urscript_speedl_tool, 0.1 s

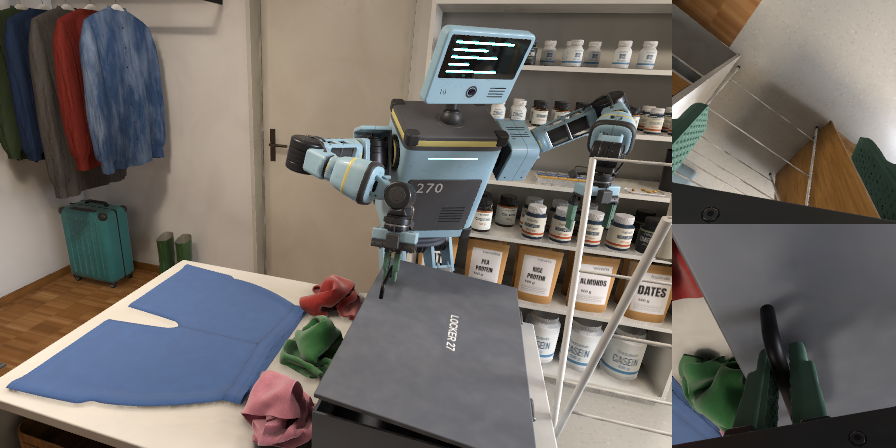R 156 510 1009, -8 97 -25, 95 0 -31, 10. L 755 421 1211, 0 100 0, 99 0 16, 110. Base. Camera 1467, 1 35 94, 100 -4 0

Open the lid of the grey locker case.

speedl(in_tool([-0.024, 0.022, -0.082, 0.00, 0.00, 0.00]), a=5) # right
rq_move(238) # right
speedl(in_tool([0.000, 0.000, 0.000, 0.00, 0.00, 0.00]), a=5) # left
rq_move(0) # left
set_base([0.000, 0.000, 0.00])
